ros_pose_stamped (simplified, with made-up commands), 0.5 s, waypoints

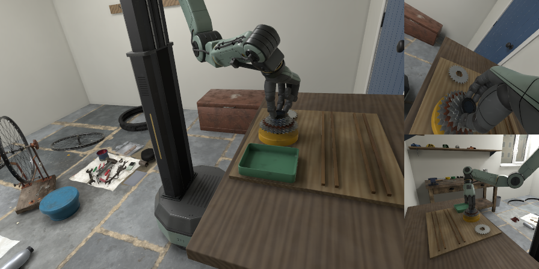R 519 -292 962, 1 1 -100, 40 92 1, 37, tips 20 27 149, 31 83 150, 9 84 150, -14 51 67. Base. Camera 598 -1046 1298, -38 79 -48, 92 37 -12
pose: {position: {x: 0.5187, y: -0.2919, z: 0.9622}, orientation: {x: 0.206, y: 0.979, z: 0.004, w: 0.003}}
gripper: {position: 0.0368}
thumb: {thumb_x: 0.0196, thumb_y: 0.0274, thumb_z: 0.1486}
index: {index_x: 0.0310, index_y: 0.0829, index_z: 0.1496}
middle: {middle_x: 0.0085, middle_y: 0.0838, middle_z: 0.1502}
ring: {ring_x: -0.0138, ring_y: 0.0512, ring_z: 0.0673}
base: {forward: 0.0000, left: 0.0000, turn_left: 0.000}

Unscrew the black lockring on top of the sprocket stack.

pose: {position: {x: 0.5192, y: -0.2923, z: 0.9623}, orientation: {x: 0.268, y: 0.963, z: 0.004, w: -0.001}}
gripper: {position: 0.0417}
thumb: {thumb_x: 0.0202, thumb_y: 0.0245, thumb_z: 0.1488}
index: {index_x: 0.0312, index_y: 0.0847, index_z: 0.1498}
middle: {middle_x: 0.0086, middle_y: 0.0867, middle_z: 0.1502}
ring: {ring_x: -0.0138, ring_y: 0.0501, ring_z: 0.0679}
